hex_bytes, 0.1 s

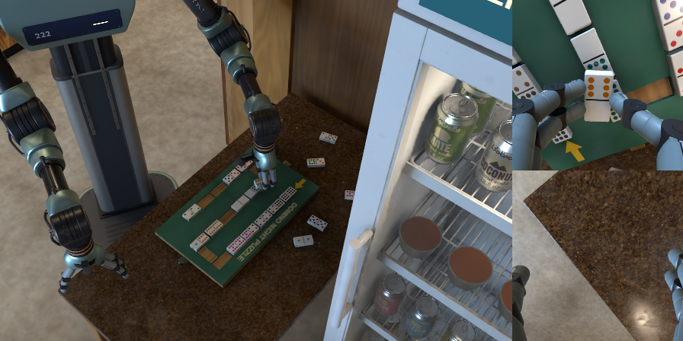R -395 1288 698, 0 100 0, 95 0 32, 126, tips 0 -75 146, 12 74 147, -12 74 147. L 19 1344 1048, 0 100 1, -36 -1 93, 21, tips 0 20 145, 12 -19 146, -12 -19 146. Base. Camera 1398, 0 78 63, 100 0 0

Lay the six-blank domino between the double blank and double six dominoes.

8008008008008008000008008008008008008008008008009207AB7ED8028046E7F2D800800800800800800800800800800800800
